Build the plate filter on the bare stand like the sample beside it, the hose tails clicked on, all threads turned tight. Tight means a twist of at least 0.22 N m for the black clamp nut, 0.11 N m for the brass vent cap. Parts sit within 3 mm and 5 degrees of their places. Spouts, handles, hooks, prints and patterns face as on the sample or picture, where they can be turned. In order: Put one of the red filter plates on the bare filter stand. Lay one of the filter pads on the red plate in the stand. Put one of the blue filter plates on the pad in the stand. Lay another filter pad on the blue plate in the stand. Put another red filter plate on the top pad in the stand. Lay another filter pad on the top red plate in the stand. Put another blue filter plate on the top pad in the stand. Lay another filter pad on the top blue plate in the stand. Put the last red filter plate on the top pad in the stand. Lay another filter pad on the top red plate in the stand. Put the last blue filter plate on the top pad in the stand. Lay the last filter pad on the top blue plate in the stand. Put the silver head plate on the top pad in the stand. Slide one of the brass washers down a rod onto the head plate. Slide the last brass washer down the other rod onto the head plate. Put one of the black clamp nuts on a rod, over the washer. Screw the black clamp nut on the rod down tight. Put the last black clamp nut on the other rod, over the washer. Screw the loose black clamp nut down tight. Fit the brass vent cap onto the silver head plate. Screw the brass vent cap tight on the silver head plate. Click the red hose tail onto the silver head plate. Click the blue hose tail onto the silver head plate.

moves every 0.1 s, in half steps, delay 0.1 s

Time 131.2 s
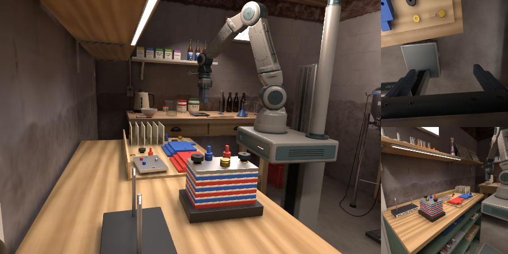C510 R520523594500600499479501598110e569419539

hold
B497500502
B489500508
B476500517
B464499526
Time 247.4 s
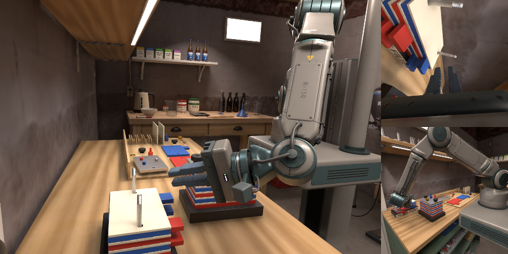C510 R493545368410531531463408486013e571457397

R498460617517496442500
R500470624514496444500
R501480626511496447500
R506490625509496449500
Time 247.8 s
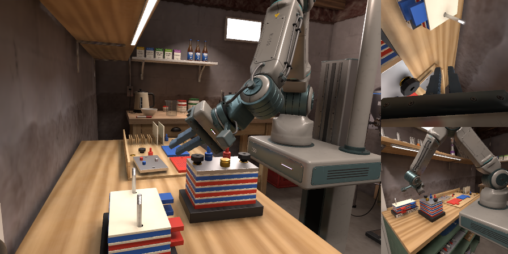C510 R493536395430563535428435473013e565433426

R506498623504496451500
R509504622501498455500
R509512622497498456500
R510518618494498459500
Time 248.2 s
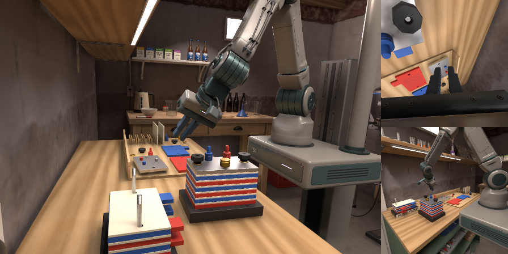C510 R494536418451580535414460470013e564426441

R509522614491498463500
R510528610488500466500
R511532606485500467500
R512536602483500471500
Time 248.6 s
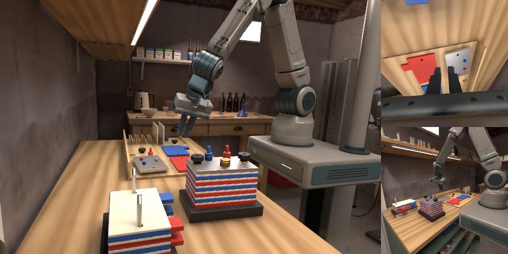C510 R496541441474592529406483471013e562423455

R510540599480498474500
R509548595477498478500
R508554591476498482500
R507560580477498486500
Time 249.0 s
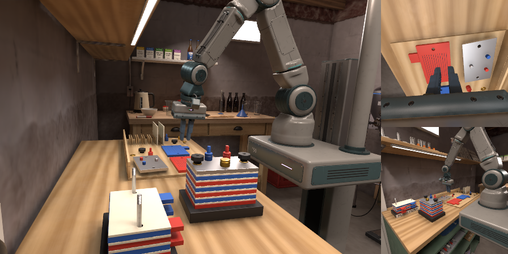C510 R498549461492598516404497472013e556424468

R504564567480498491500
R504554542487500495500
R501540521492500498500
R501520504
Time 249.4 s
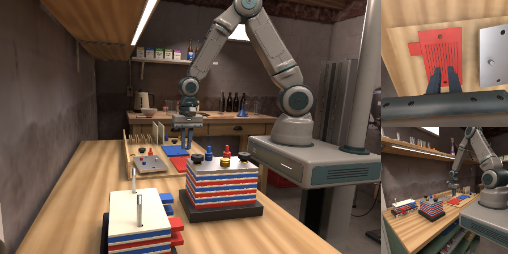C510 R499561475500600501404500472013e547429481

hold
hold
hold
hold
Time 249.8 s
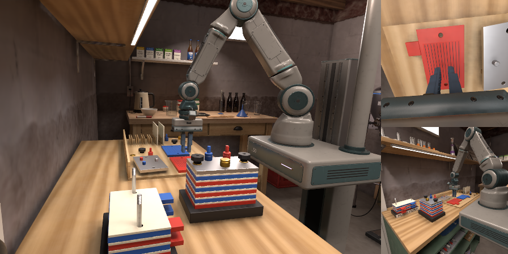C510 R499564475500600500404500471013e545431483

R500504500500500500540
R500506500500500500540
R500508500500500500540
R502508500500500500540
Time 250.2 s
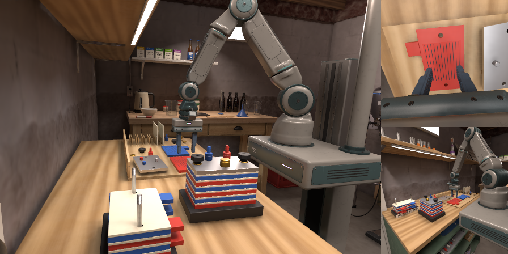C510 R499565475500600500404500471067e544431483

R502510500500500500539
R502512500
R500524502
R501536502500498500500
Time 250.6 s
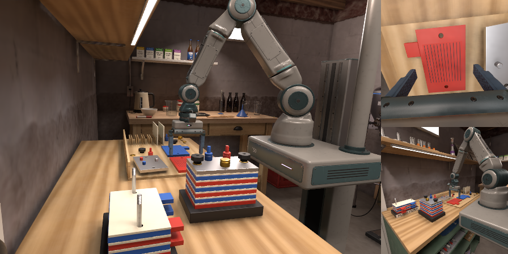C510 R499566475500600500404500471110e543432483

R501538502
R502532500
R500526500
R500522500
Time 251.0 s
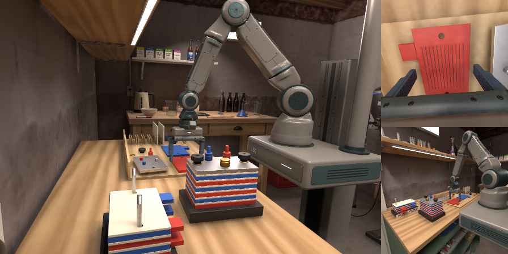C510 R500573476500600500404500471110e538436483

R500512500
hold
R500500500
hold
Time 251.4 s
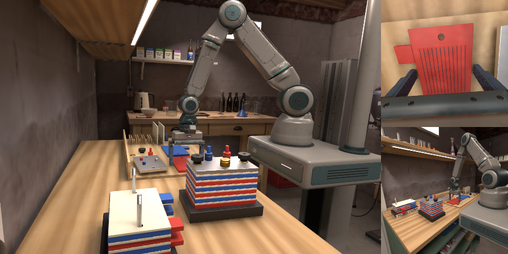C510 R500576476500600500404500471110e535438483

R500500500500500500476
hold
hold
hold
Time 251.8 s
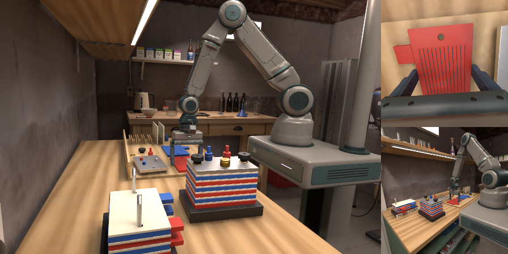C510 R500576476500600500404500471099e535438483

R500498500
R500486500
R499470498
R497446489
R496426474
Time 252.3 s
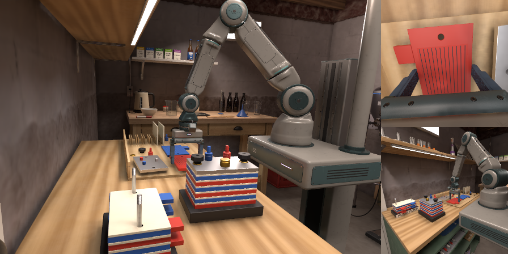C510 R500574476500600500404500471099e537436483

R490408450
R487400427
R486402406
R487412396
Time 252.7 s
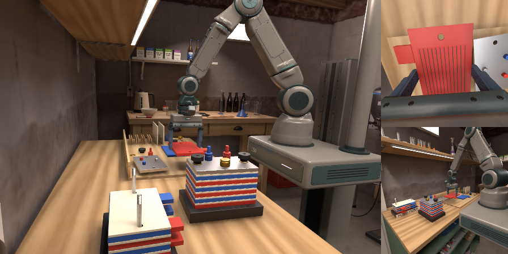C510 R498556466500600500404500471099e549428479

R487424387
R486434381
R488444373
R489456370
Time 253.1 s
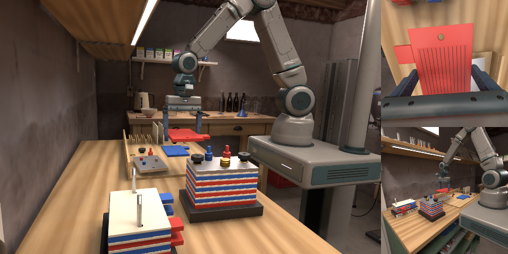C510 R495540444500600500404500471099e556424470

R490468368
R488480365
R489490363
R487500363
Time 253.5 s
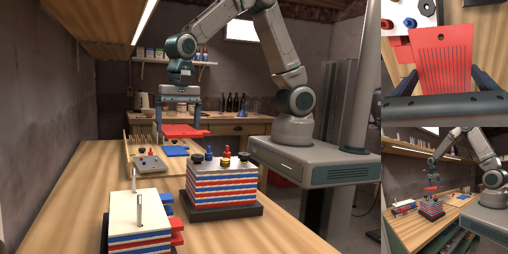C510 R493533417500600500404500471099e552426461

R485510364
R480518365498498501500
R473522368
R467522370
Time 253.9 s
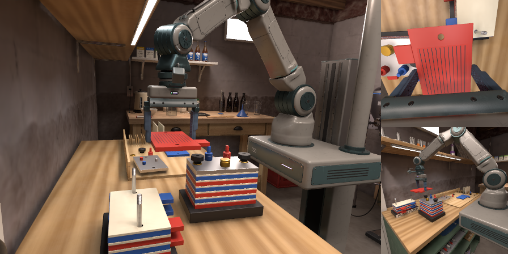C510 R490534389500600500405500470099e543436446

R456518378
R452514389
R457512417
R468514447
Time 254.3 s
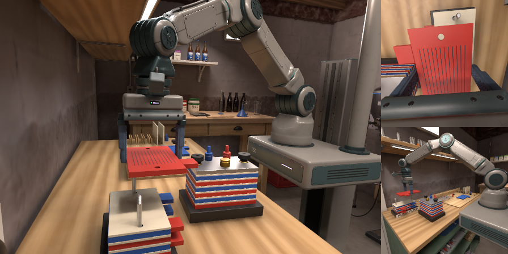C510 R482538363500600500405500470099e534453429

R482516475
R492518492
R498512501
hold
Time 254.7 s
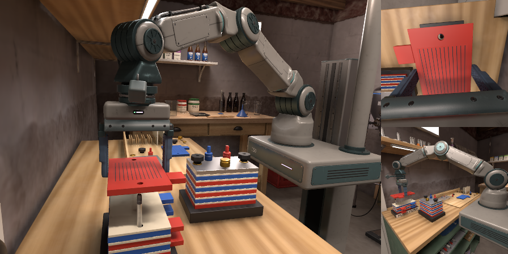C510 R478542355499600500405499470099e531462423

hold
hold
R500502500
R500506500502500499500
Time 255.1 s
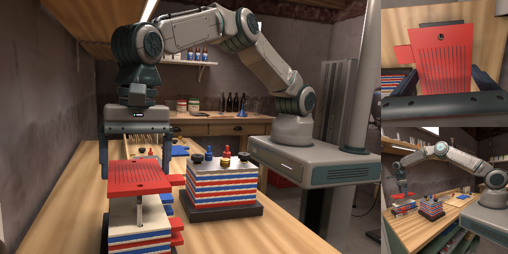C510 R478542356499600499405499470099e531462423

R500510500
R500514500
R502516500
R501518502
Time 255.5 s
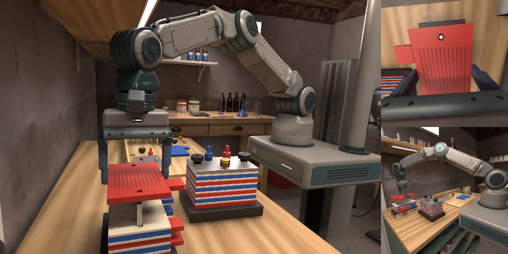C510 R478545356500600501405500470099e531464422

R500520500
R500518500
R500510500
hold
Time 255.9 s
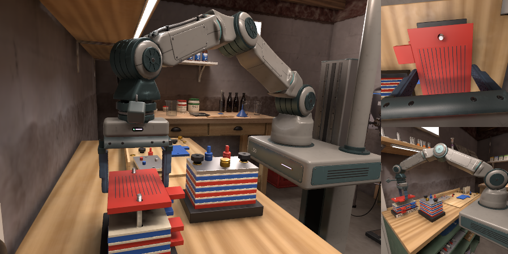C510 R478549356500600501405500470099e530465421

hold
R500512500
R500526500
R502538500
R501534502
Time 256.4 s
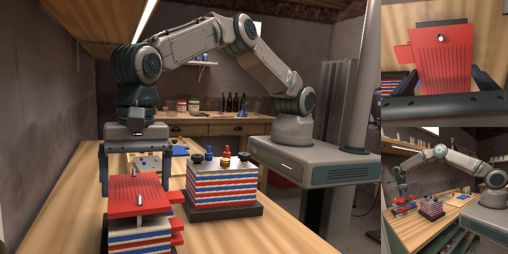C510 R478552356500600501405500470099e530467421

R501526502
R500516500
hold
hold
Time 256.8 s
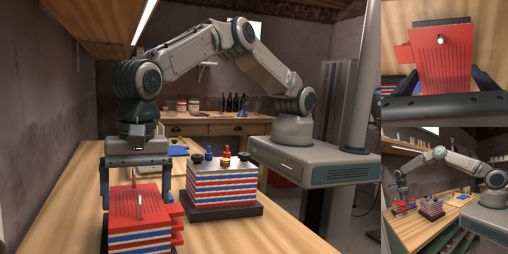C510 R478557356500600500405500470099e529469420

hold
R500498502500500500511
R500494502
R500490500
R500488500
